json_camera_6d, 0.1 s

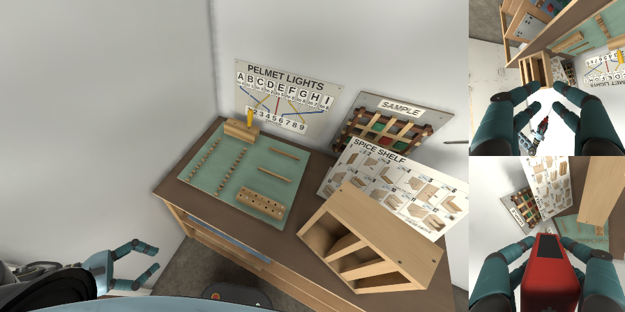R 439 -25 259, 8 -1 100, -72 69 7, 33, tips 20 -23 130, 19 26 130, -19 23 130, -19 -25 131. L -198 251 455, 86 1 52, -26 -86 45, 18, tips 19 17 131, 19 -17 131, -19 -17 131, -19 16 131. Base. Head 8 52. Camera 806, 0 -61 -79
{"right": {"position": [0.439, -0.025, 0.259], "rotation": [0.687, 0.725, -0.049, -0.722, 0.689, 0.068], "gripper": 0.033, "thumb": [0.020, -0.023, 0.130], "index": [0.019, 0.026, 0.130], "middle": [-0.019, 0.023, 0.130], "ring": [-0.019, -0.025, 0.131]}, "left": {"position": [-0.198, 0.251, 0.455], "rotation": [-0.447, 0.516, 0.731, -0.256, -0.857, 0.448], "gripper": 0.018, "thumb": [0.019, 0.017, 0.131], "index": [0.019, -0.017, 0.131], "middle": [-0.019, -0.017, 0.131], "ring": [-0.019, 0.016, 0.131]}, "base": [0.000, 0.000, 0.000], "head": [0.139, 0.906]}

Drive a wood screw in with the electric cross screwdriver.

{"right": {"position": [0.440, -0.023, 0.256], "rotation": [0.687, 0.726, -0.045, -0.723, 0.688, 0.069], "gripper": 0.019, "thumb": [0.019, 0.013, 0.111], "index": [0.018, -0.029, 0.084], "middle": [-0.020, -0.028, 0.090], "ring": [-0.020, 0.029, 0.085]}, "left": {"position": [-0.198, 0.252, 0.453], "rotation": [-0.449, 0.513, 0.732, -0.256, -0.858, 0.445], "gripper": 0.018, "thumb": [0.019, 0.017, 0.131], "index": [0.019, -0.017, 0.131], "middle": [-0.019, -0.016, 0.131], "ring": [-0.019, 0.017, 0.131]}, "base": [0.007, 0.010, 0.004], "head": [0.138, 0.906]}
